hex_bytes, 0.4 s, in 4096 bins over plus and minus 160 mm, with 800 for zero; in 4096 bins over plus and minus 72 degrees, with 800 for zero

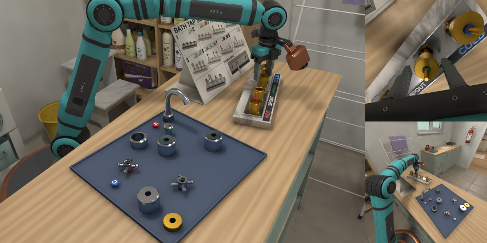R 295 569 1107, -1 100 0, 81 1 58, 57. Base. Camera 652, -1 58 82, 100 1 0

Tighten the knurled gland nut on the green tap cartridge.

7F07FF8028088042B77B2800800800
